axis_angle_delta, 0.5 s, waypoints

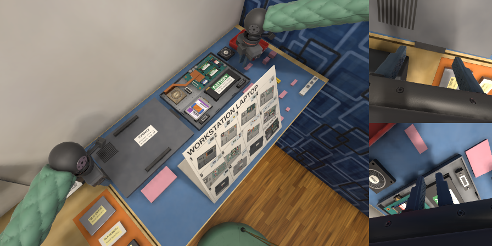R 672 -630 74, 0 0 -100, -94 33 0, 19. L 730 115 67, 0 0 -100, -100 0 0, 80. Base. Camera 401 -6 793, 31 -29 -90, -71 -70 -2

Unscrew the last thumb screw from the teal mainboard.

right position: 6.9 3.4 -1.9; rotation: 0.03 0.02 -1.00 4.9
left position: 0.0 0.0 0.0; rotation: -0.62 -0.78 -0.01 0.1
base: 0.0 0.0 0.0
